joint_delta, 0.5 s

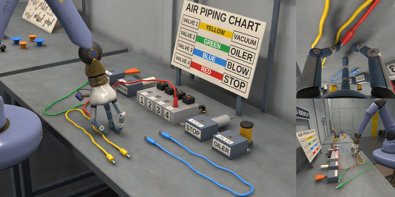R joints -40 26 -30 131 2 16 -11, 447 40 18, 22 -16 -96, 90 42 14, 35, tips 0 -25 146, 21 13 146, -23 13 147. Torso joints 530. Base. Camera 317 -1325 714, 16 90 -40, 98 -17 1

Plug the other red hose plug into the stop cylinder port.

R490533506433508611518503t500498501i503501501m500500500 B500500500
